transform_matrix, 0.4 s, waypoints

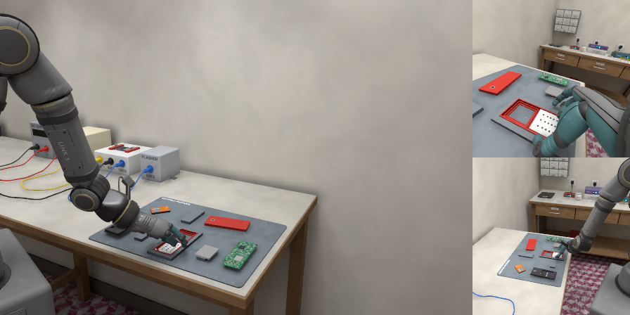R 443 -59 20, 55 20 -81, 34 -94 0, 42, tips 13 3 98, 12 78 101, 5 36 62. Base. Camera 31 -692 447, 67 68 -28, 72 -70 2
matrix: 0.762 0.343 0.550 0.443 0.280 -0.939 0.198 -0.059 0.584 0.003 -0.812 0.020; gripper: 0.042; thumb: 0.013 0.003 0.098; index: 0.012 0.078 0.101; middle: 0.005 0.036 0.062
base: 0.000 0.000 0.000

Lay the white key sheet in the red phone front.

matrix: 0.878 0.350 0.327 0.440 0.309 -0.936 0.169 -0.050 0.365 -0.048 -0.930 0.031; gripper: 0.047; thumb: 0.012 -0.002 0.104; index: 0.012 0.080 0.104
